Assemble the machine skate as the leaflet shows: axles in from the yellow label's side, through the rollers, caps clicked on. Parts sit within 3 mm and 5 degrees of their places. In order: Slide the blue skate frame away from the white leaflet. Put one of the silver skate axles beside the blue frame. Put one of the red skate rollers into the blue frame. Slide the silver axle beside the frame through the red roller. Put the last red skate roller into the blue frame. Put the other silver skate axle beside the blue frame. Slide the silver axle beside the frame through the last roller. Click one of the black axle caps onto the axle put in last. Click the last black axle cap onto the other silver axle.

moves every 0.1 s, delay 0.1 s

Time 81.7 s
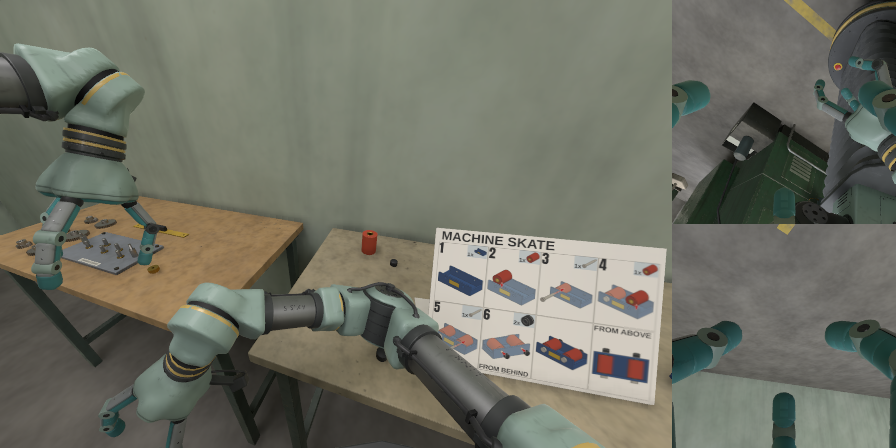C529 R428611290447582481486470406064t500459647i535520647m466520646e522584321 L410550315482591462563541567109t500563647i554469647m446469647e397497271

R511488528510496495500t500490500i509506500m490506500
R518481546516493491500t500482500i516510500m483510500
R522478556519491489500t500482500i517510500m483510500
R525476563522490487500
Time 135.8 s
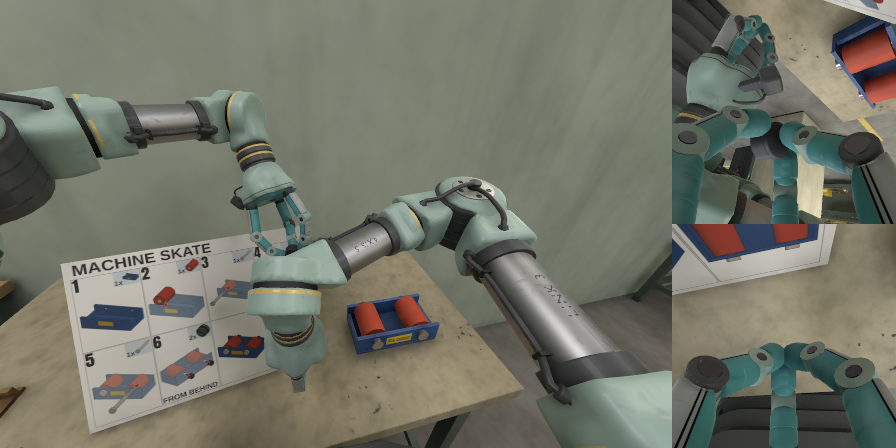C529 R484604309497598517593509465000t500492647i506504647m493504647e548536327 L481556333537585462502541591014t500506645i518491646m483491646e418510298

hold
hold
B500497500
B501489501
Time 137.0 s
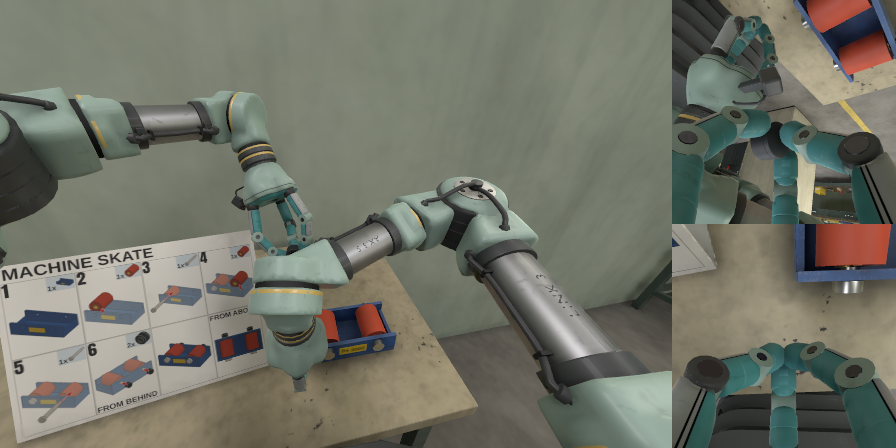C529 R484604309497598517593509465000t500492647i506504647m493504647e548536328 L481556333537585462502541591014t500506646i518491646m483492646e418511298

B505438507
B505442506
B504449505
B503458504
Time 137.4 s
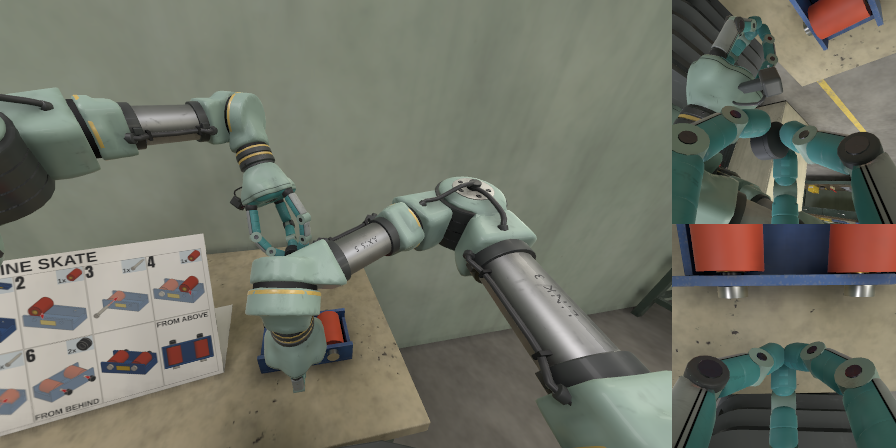C529 R483604309497598517593509465000t500492647i506504647m493504647e547536327 L480556333537585462501541591014t500506646i518491646m483491646e417511298

B503469503
B502481502
hold
hold
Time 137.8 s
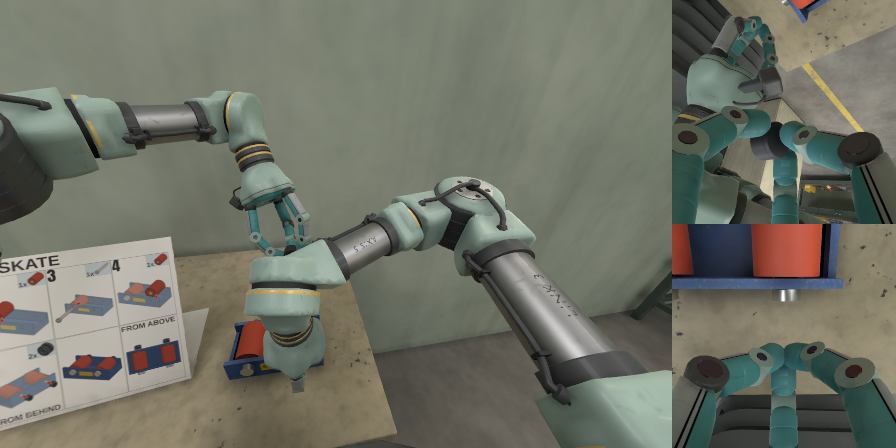C529 R483604309496598517593510465000t500492647i506504647m493504647e546536327 L480556333536585462501541591014t500506646i518491646m483491646e415510297

hold
hold
hold
hold
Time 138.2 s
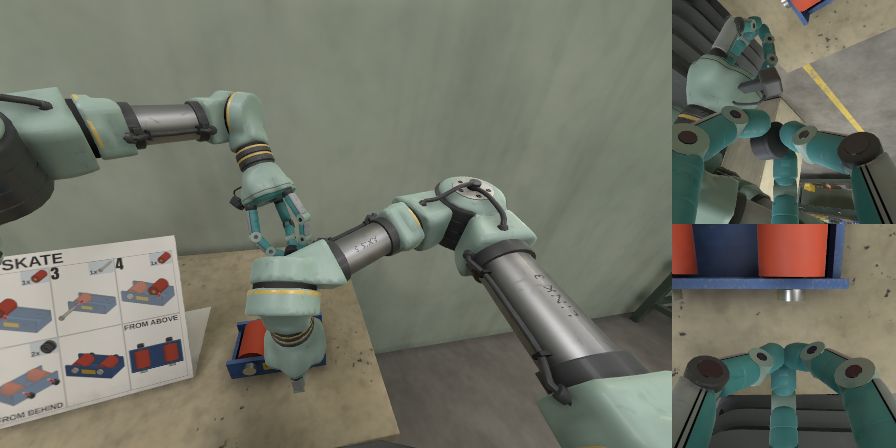C529 R484604309497598517593509465000t500492647i506504647m493504647e549536328 L480556333537585462502540591014t500506646i518491646m483491646e418511298

hold
hold
hold
R500514498 L499514505
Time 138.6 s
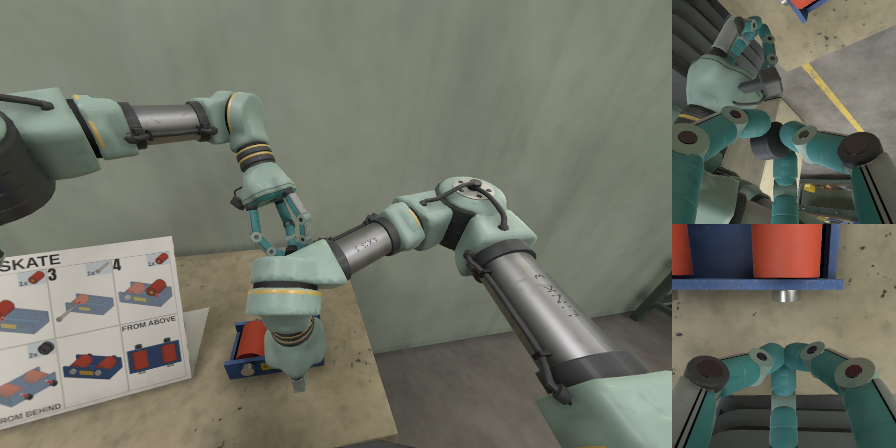C529 R484604309497598517593509465000t500492647i506504647m493504647e548536327 L480556333537585462502541591014t500506646i518491646m483491646e418511298

R500529499 L498530512500499500500
R500537503 L497550521
R498532508 L496561527499499501500
R499519507 L495568530499499501500
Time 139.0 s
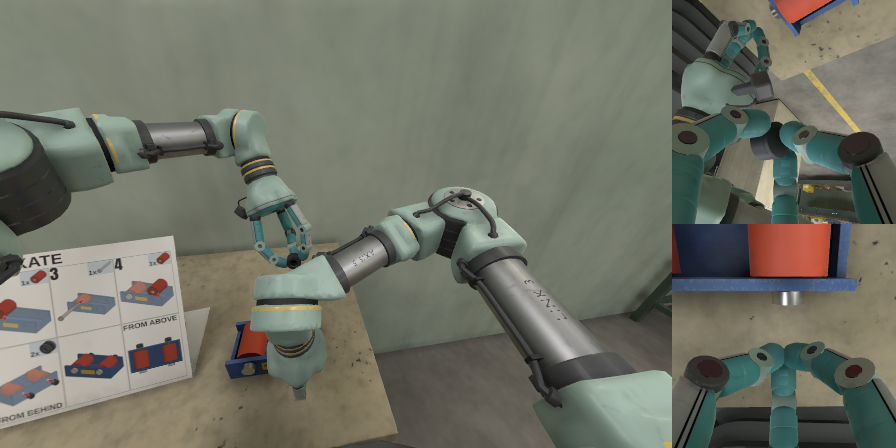C529 R484612309497598517593509465000t500492647i506504647m493504647e547542329 L480565337537585462501541591014t500506645i518491646m483491646e418516301

R500508503 L495570530
L495570530500498500500
L495570528
L495567526500498501500
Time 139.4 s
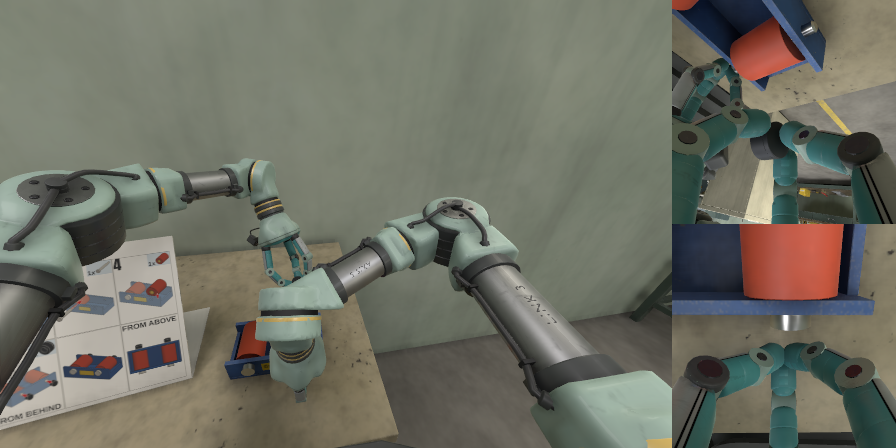C529 R483617311497598517593509465000t500492647i506504647m493504647e547545329 L478589348537584461500542591014t500506645i518491646m483491646e422532309

L496562521
L498550512
L500537502t499493496i481506490m519506490
Rm504497497 L501520497
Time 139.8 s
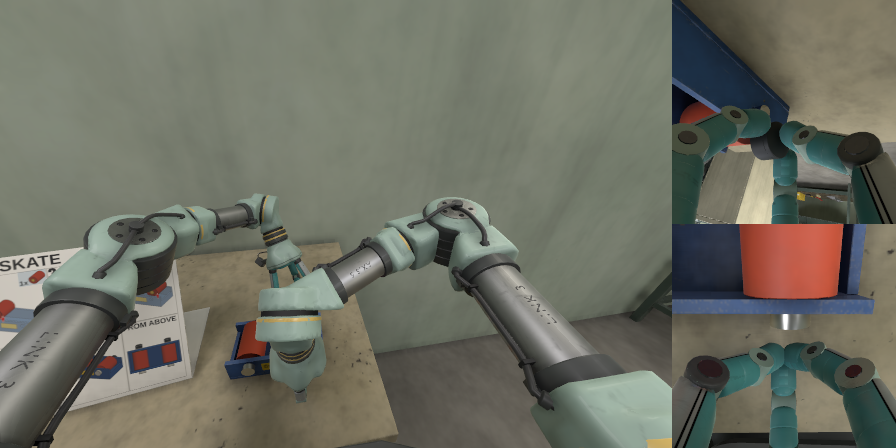C529 R483617311497598517593509465000t500492647i506504647m493504647e547545329 L476612356537584461498543590014t500506645i518491646m483491646e429548314

hold
L500501497
Rt500504498
hold
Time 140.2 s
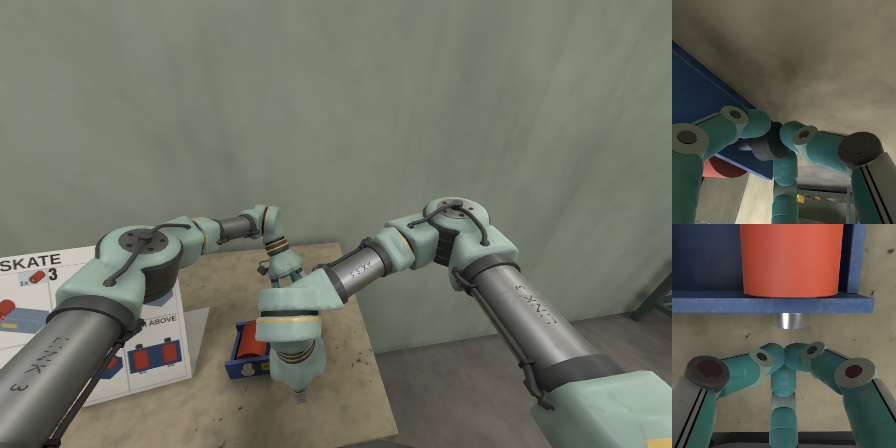C529 R483617311497598517593509465000t500492647i506504647m493504647e547545329 L476617356537584461498542591014t500506645i518491646m483491646e428551315

hold
R500499499
hold
R499499499 L500498497
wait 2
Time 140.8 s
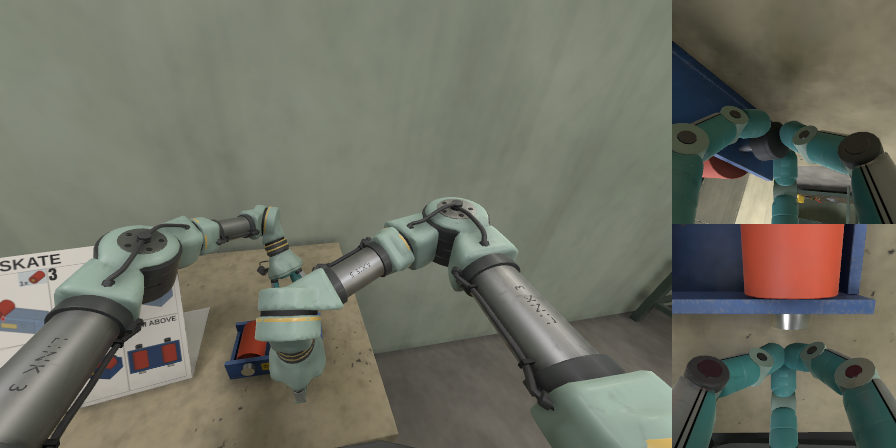C529 R483617311497598517593509465000t500493647i506504647m493504647e547545329 L476618356537585461498542591014t500506645i518491646m483491646e428551314

hold
R502499502 L503499494504501499500
R503499505 L505499491507503499500
R503499507 L505499489507503499500
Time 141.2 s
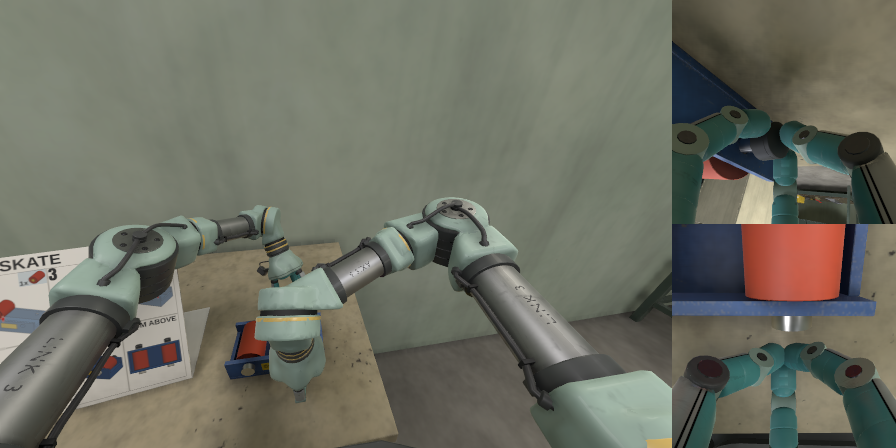C529 R483617311497598517593509465000t500493647i506504647m493504647e547545329 L477618355537585463499540592014t500506645i518491646m483491646e427551314

R501499507 L503499489e491495497
R500499505m505497497 L502499489e494497498
R500499503 L501499490e496496498
R500499502 L502499490e496499498
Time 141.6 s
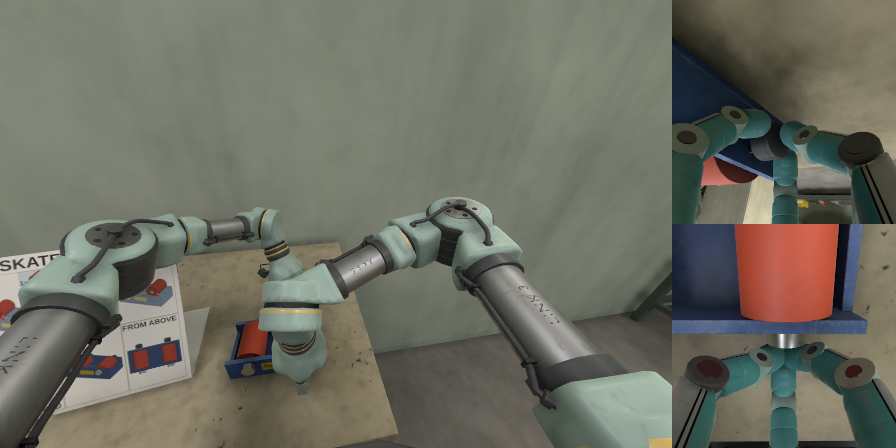C529 R483617314497598517593509465000t500493647i506504647m493504647e549545329 L478618351537587466501536593014t500506645i518491646m483491646e421547312

R500499501i496498497 L501499490e496501499
R500499502 L502499489e495501498
R500499504 L502499489e497500499
R499498506t500506497i494495496m508495496 L503499488
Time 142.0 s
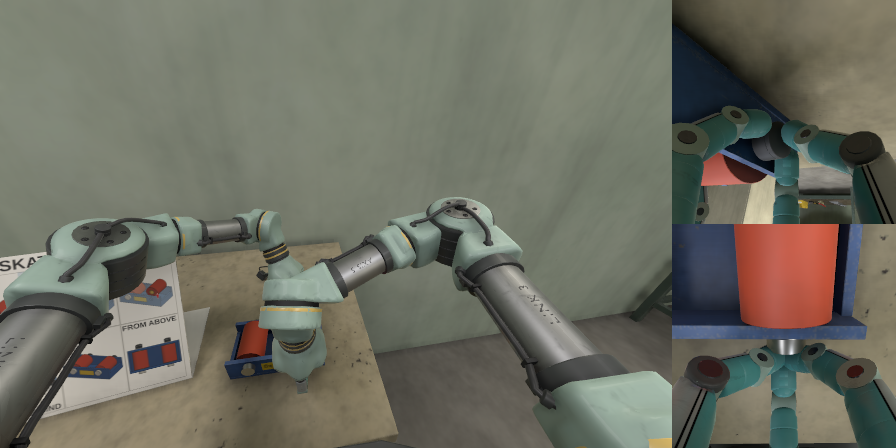C529 R483618314497599517593509465000t500493646i505505646m493504647e549545329 L478618350537587467501535594015t500507646i518492645m482493646e419547312

R499498507501501500500t500510495i488491492m514491492 L503499487
R500498508501501500500t500513493i484488489m518489488 L503500487t499490495i482503493m520503491
R500498508 Lt500486492i484504493m517505492
R500498506i484487489m518489488 L503500490
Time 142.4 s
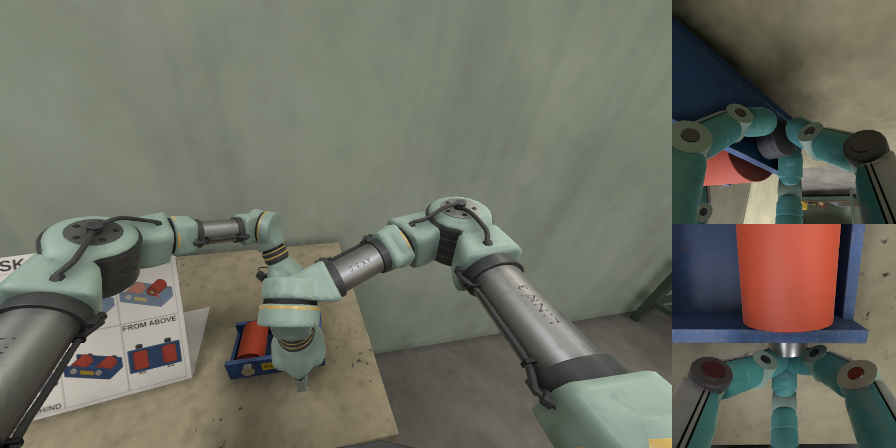C529 R483618315498599517593508465000t500496645i504506646m493504647e548545329 L478617349537587468501534594015t500510647i518496645m482496645e418546311

R501499503 L503501493
R502499499 L502501497
R502499495 L502501500
R502499491 L501500502
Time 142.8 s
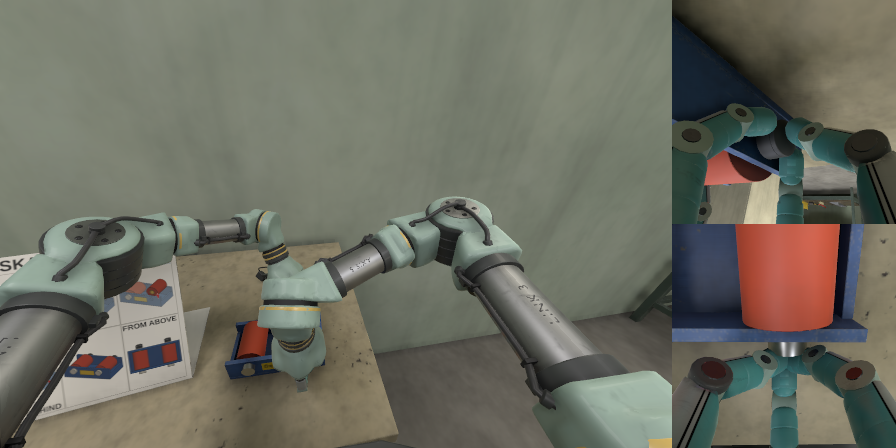C529 R483618315497598517593509465000t500495646i504506647m493504647e548545329 L478617349537587467501535594015t500509646i518495645m482496645e418546311

R502499489 L501500502t500488494i484506492m517505492
R502498490t500511494i485489489m517491489
Rt500512493i483488488m518490488
R501499498 Lt500491495i483509491m516508491
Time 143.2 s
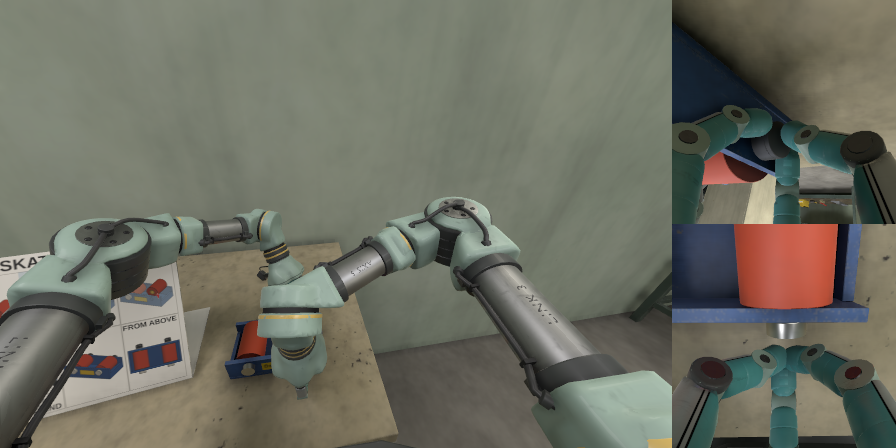C529 R484617312497598518593509464000t500495646i505505647m493504647e548545329 L478618350537587466501536593014t500507645i518492646m482493646e420547312

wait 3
Rt500507497i490492494m511494494
Rt500502499i496496498m506497498 Lt500492496m517508491
Ri496496497m506498497
hold
hold
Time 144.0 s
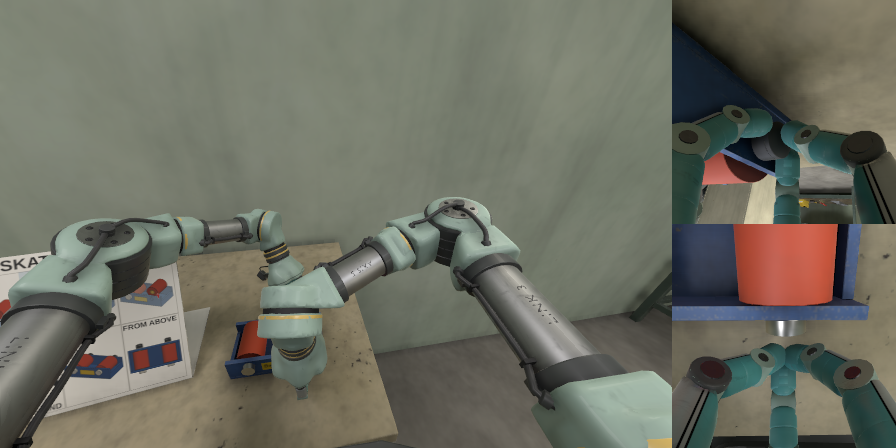C529 R484618312497598517593509464000t500493647i506505647m493504647e548545329 L478618350537587466501536593014t500507645i518492646m482493646e420547312

Rm506498497
hold
Rt500503498
hold
hold
hold
Lt500493497i482509490m518508491
hold
Rm505498497
hold
hold
hold
hold
hold
hold
hold
hold
Ri496496497
hold
hold
Lt500494497m519508490
hold
hold
hold
hold
hold
hold
hold
hold
hold
hold
hold
hold
hold
hold
hold
hold
Li481510489m519509489
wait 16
Rm505497497
hold
Li481509489m520508489
hold
hold
hold
hold
R501496495 Lt500496498i487506493m513505493
R501493492 L501499498t500499500i497502499m503501499
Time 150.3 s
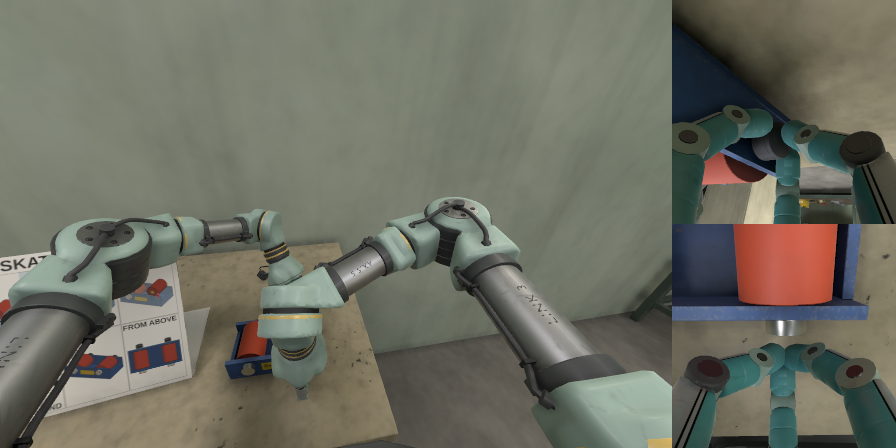C529 R484618312497598517593509464000t500493647i506504647m493503647e548545329 L478618350537587466501536593014t500507646i518493646m482493646e420547312

R501493492m505498497 L501499497t500501500i501500500m499500500
L500498497t500503500i502499500m498499500
L497492501t500504500i503498500m498499500
L493482504501500500500t500507500i504497500m496497500
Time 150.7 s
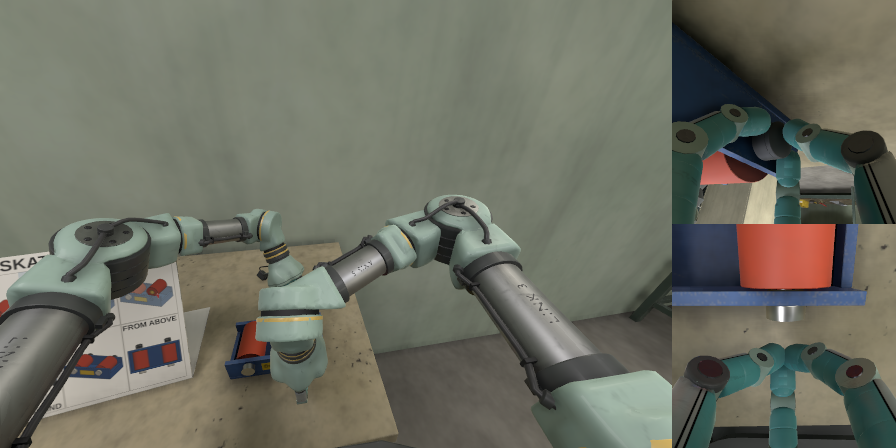C529 R484616310497598517593509464000t500493646i506504647m493503647e547544329 L478618350537587466501536593018t500509646i520492646m480493646e420547312

L488468501504500500500t500519500i510493500m490491500
L483456492509501500500i507494500m492493500
L480446479515502500500t500511500i502496500m497496500
L476441467519503501500i498500500m502500500
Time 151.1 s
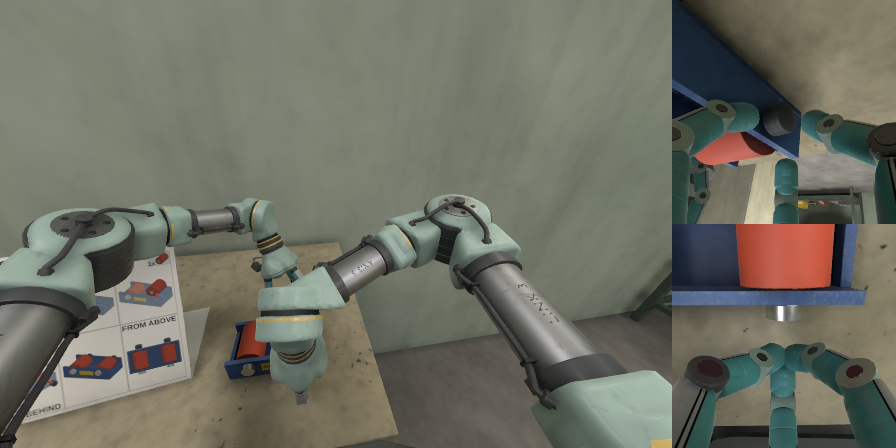C529 R484616310497598517593509464000t500493646i506504647m493503647e547544329 L474609350537588470501532595042t500525646i527486646m472486646e415541309

L473442457521503501500
L468448452521504501500
L463458449519504501500i499500501
L458467446516504501500
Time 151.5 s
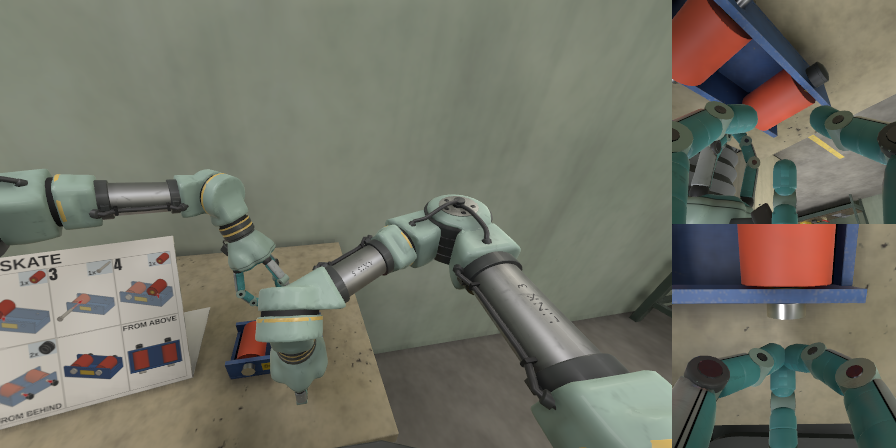C529 R484616310497598517593509464000t500493646i506504647m493503647e547544329 L465590339535593491504508600042t500529646i526486646m474486646e396524293

L454476445513504501500e448492435
L451484445511504501500e450502432
L447490447511504502500
L444494451511503502500
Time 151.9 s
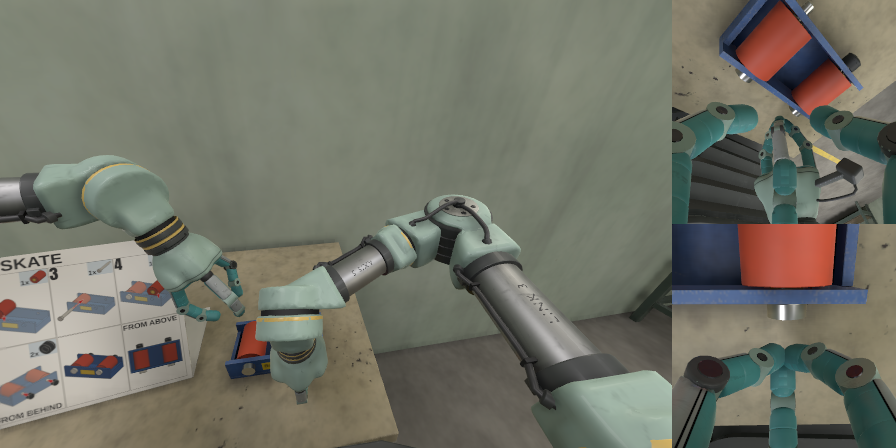C529 R484616310497598517593509464000t500493646i506504647m493503647e548544329 L449580321534594508509489599042t500529646i525486647m474486646e376520270

L439498457511502502500
L435501463511501502500
L432504468511501502500
L431506473511500502500
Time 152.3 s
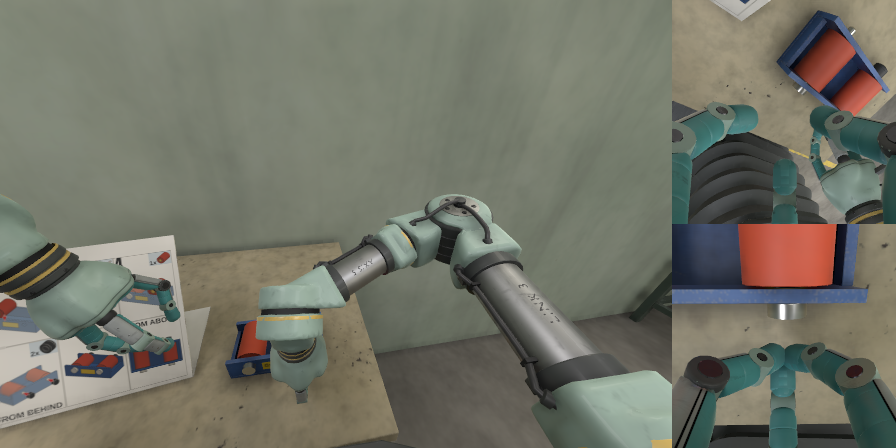C529 R484616310497598517593509464000t500493646i506504647m493503647e548544329 L428579305533592520511475596042t500529646i525486647m474486646e361532243

L430508477511499502500
L428509480511499502500
L427509481512499503500
L427510482512499503500
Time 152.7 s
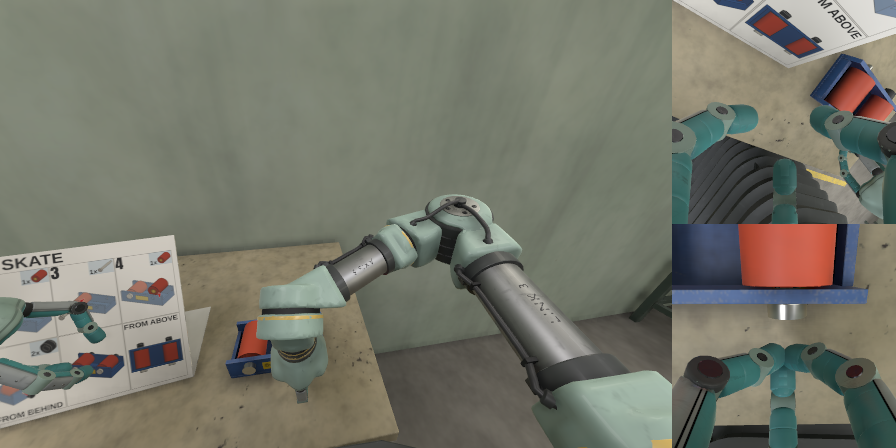C529 R484616311497598517593509464000t500493646i506504647m493503647e548544330 L400582297531588536511459590042t500529646i525486647m474486646e356562216

L427510482512498502500
L427510481511498502500e513539465
L426510481511498502500e513531471
L427511480512498502500e512524476
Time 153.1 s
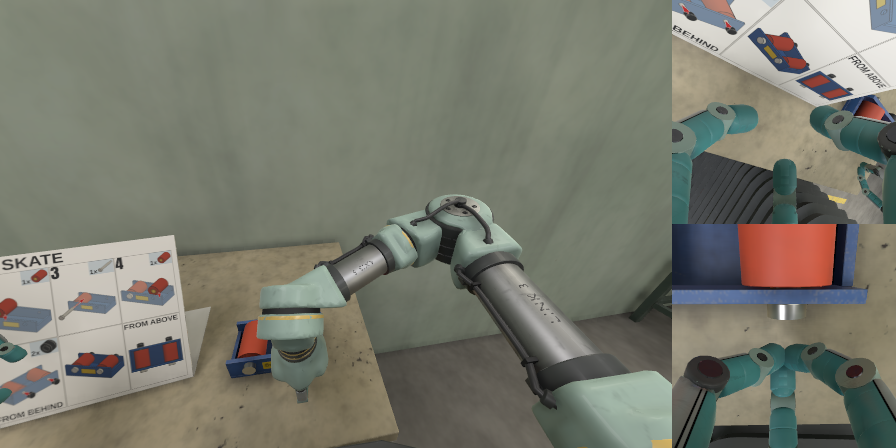C529 R484616311497598517593509464000t500493646i506504647m493503647e548544330 L378585292529583548511447584042t500529646i525486647m474486646e359575205

L427513479512498502500e511519478
L428514477513497503500e510515481
L430515474513497503500e510514484
L432517471514496503500e509513487
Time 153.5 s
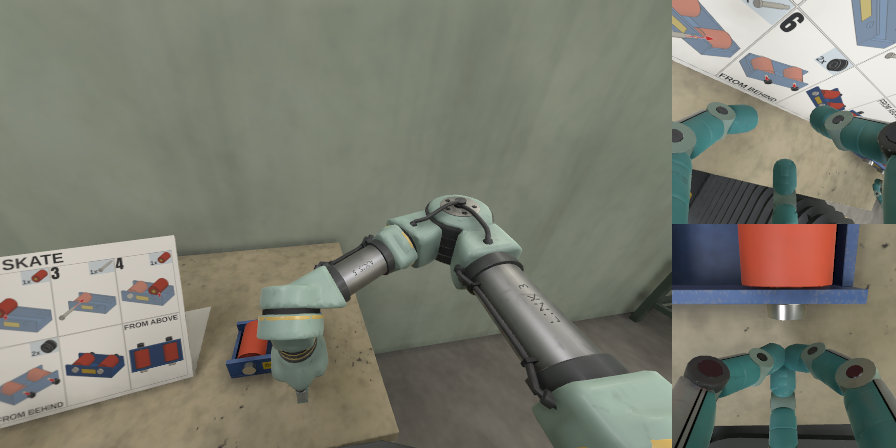C529 R484616311497598517593509464000t500493646i506504647m493503647e548544330 L349590285526574562510434574042t500529646i525486647m474486646e364584195

L435520468515495502500e508513490
L437523465515495502500e507512493
L440525462515494502500e506511496
L442527460515493502500e503508500
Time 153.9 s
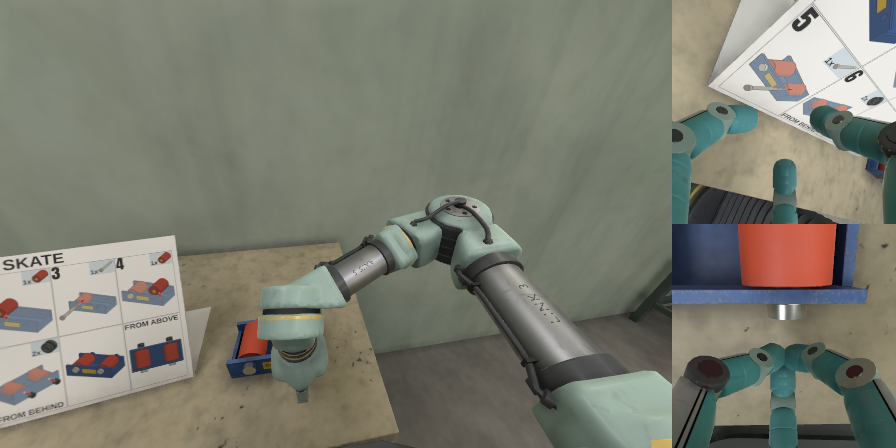C529 R484616311497598517593509464000t500493646i506504647m493503647e548544330 L329596275522563574508423563042t500529646i525486647m474486646e367588193

L446527460515493502500e499503505
L450526463514493502500
L460521469512495502500
L471515478509496502500
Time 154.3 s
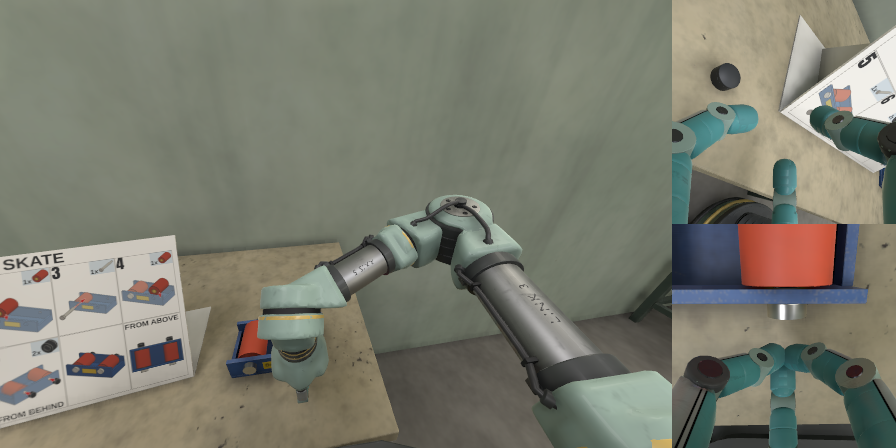C529 R485616311497598517593509464000t500493646i506504647m493503647e549544330 L308606262515549586505413549042t500529646i525486647m474486646e367589194

L484507487
hold
hold
hold
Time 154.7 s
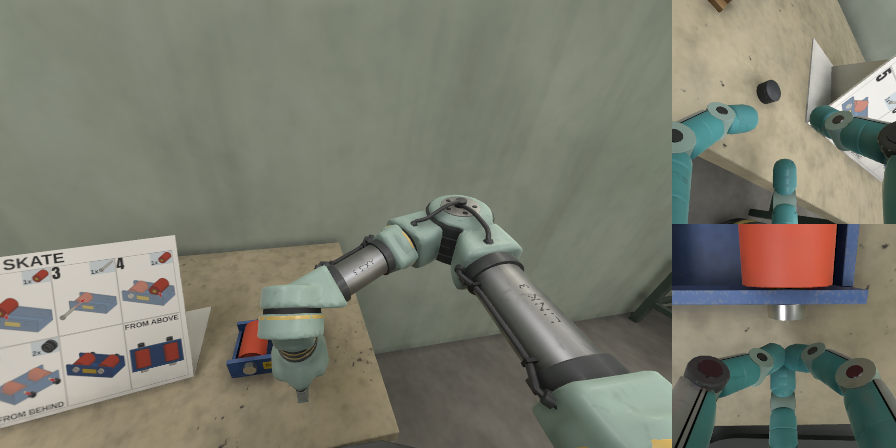C529 R485616311497598517593509464000t500493646i506504647m493503647e549544330 L300610256511542590505409542042t500529646i525486647m474486646e364586198

hold
R501499499
hold
R502499499 L502498501
L503497501
hold
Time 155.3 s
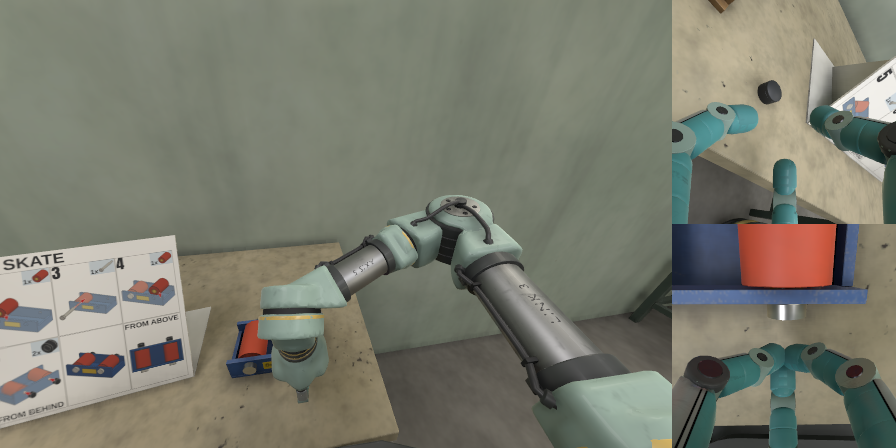C529 R485616311497598517593509464000t500493646i506504647m493503647e549544330 L300610257511542590505409542042t500529646i525486647m474486646e364586198

hold
hold
L502505509
L503512520
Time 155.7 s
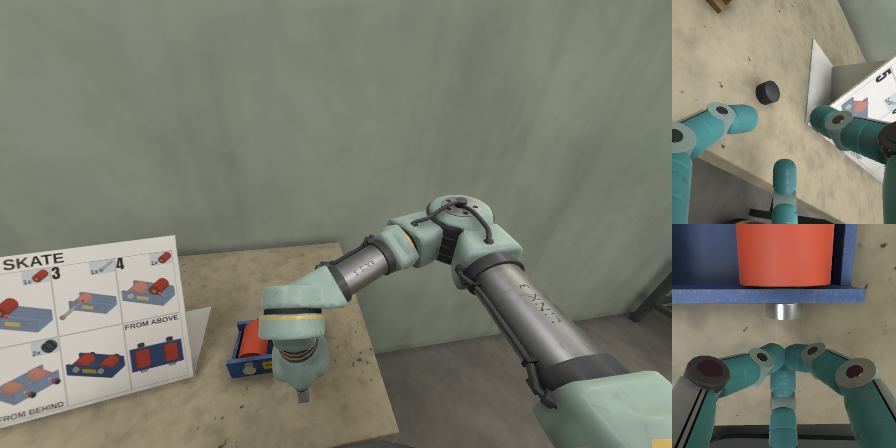C529 R485616311497598517593509464000t500493646i506504647m493503647e549544330 L301610257511542590505409542042t500529646i525486647m474486646e364586197

L504517531
L504519536
L505518537
L506516534
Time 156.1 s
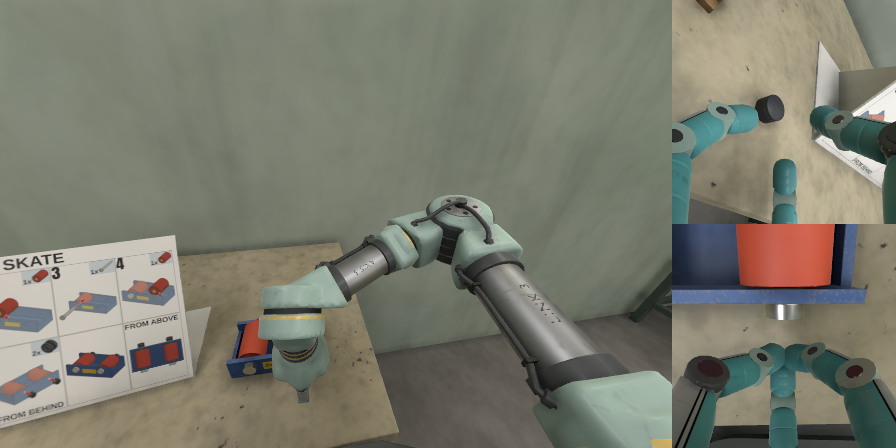C529 R485616311497598517593509464000t500493646i506504647m493503647e549544330 L301617268511542590505409542042t500529646i525486647m474486646e364590202

L506511527
L505507519
L503503511e499500506
hold
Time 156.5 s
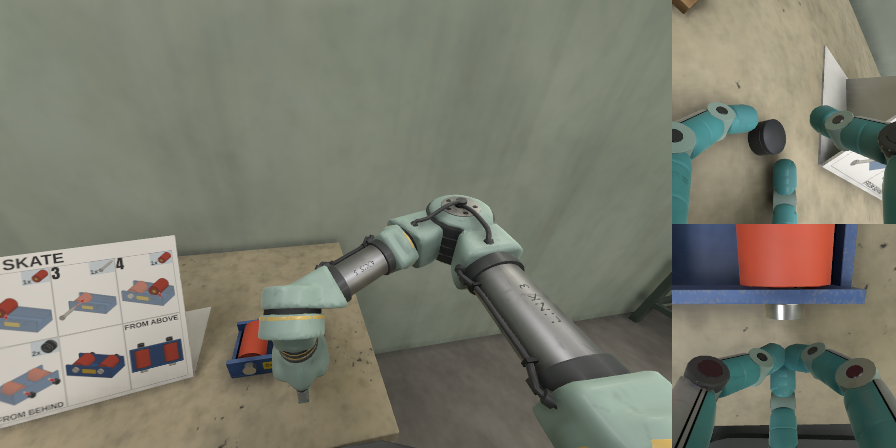C529 R485616311497598517593509464000t500493646i506504647m493503647e549544330 L302621277511542590505409542042t500529646i525486647m474486646e364594207

hold
hold
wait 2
L502499499t500497501i496502500m503501501
L502500498t500496501i495503500
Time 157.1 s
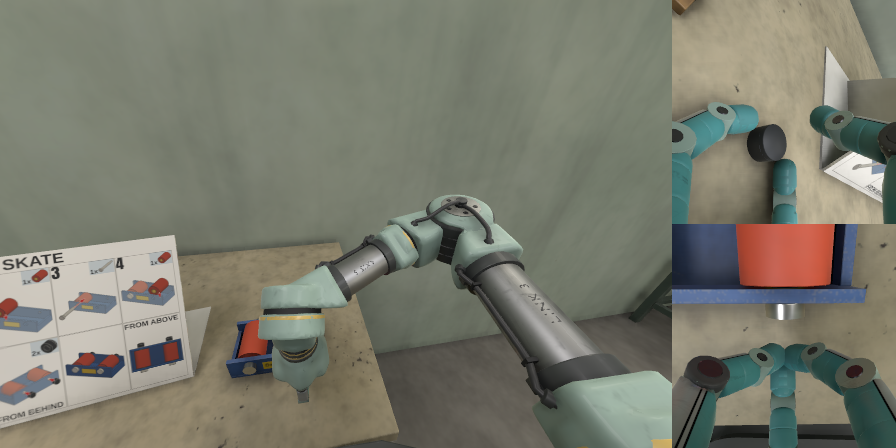C529 R485616311497598517593509464000t500493646i506504647m493503647e549544330 L302621278511542590505409542042t500529646i525486647m474486646e364593207

Lt500495500i495503500m504502500
L502500498t500494500i495503500m505502500
L502500499t500494500i495503500m505502500
Lt500494500i495503500m505502500
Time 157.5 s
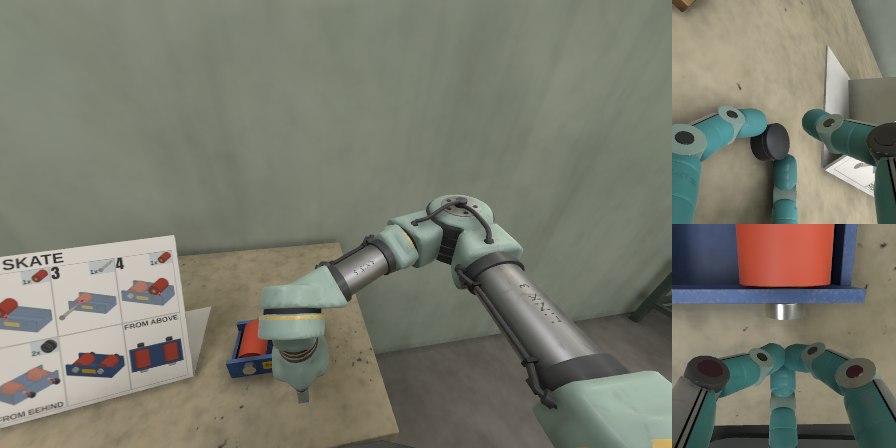C529 R485616311497598517593509464000t500493646i506504647m493503647e549544330 L302622278511542590505409542028t500521647i519490647m479489647e364593207

Lt500494500i499500500m501499500
Lt500494499
Lt500494500i499499499
Lt500495500
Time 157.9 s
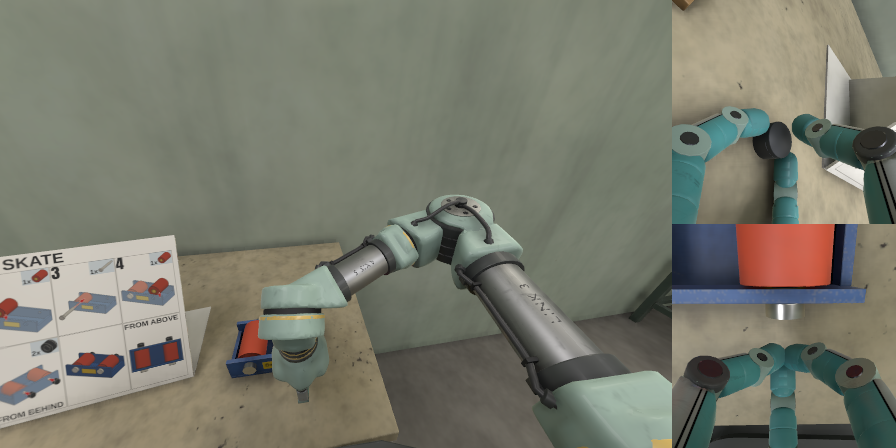C529 R485616311497598517593509464000t500493646i506504647m493503647e549544330 L302622278511542590505409542023t500514647i519490648m480490647e364593207

Ri496497497 Lt500495500
Lt500495500
Lt500495500
Ri496497498 Lt500499499i497501499m503500499
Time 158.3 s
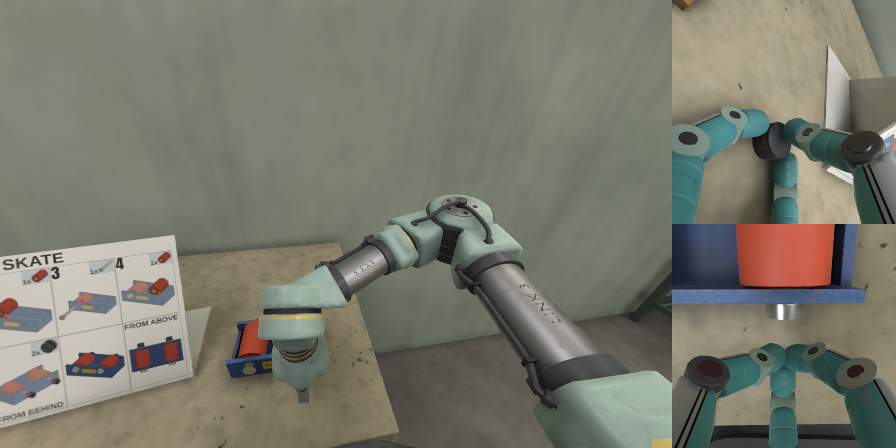C529 R485616311497598517593509464000t500493646i506505646m493503647e549544330 L302622278511542590505409542019t500508647i518490647m480490647e364593207

Lt500496497i491505496m509504496
Lt500491494i485508492m515508493
Lt500488493i482509490m518509491
Lt500489494i483508491
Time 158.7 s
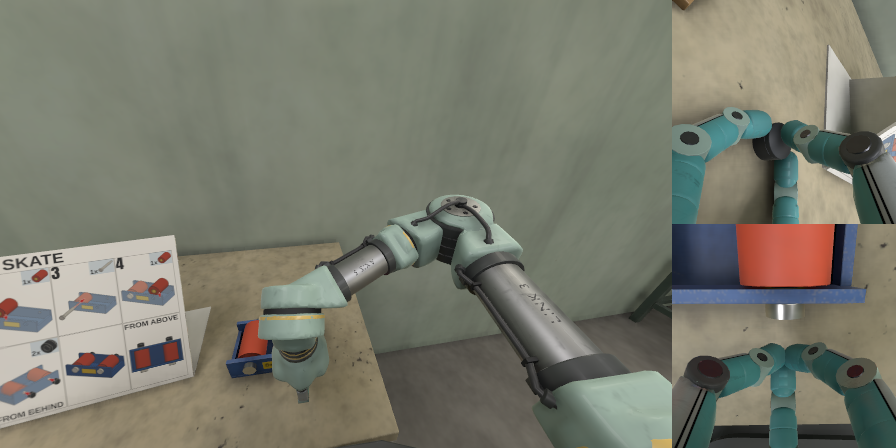C529 R485616311497598517593509464000t500493646i506505647m493504647e549544330 L302622278511542590505409542015t500506645i517492646m481491646e364593207

hold
Lt500491495
hold
L502495499
Ri495496497 L502483499
